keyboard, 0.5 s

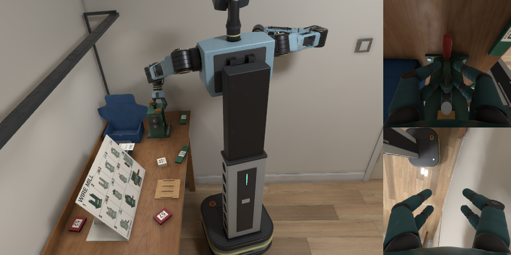R 321 755 1569, 0 100 0, -22 0 98, 55, tips 18 -35 131, 19 36 131, -19 35 131, -19 -36 131. L -295 994 1558, -2 90 -44, 100 1 -3, 21, tips 19 19 131, 19 -18 131, -19 -20 131, -19 19 131. Base. Camera 1897, -5 59 80, 100 8 0

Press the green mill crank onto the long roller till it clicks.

R> w1 L> d1 r9 w24 z4 thumb 0 3 0 index 0 -4 0 middle 0 -3 0 ring 0 3 1 B 0 0 -0.1
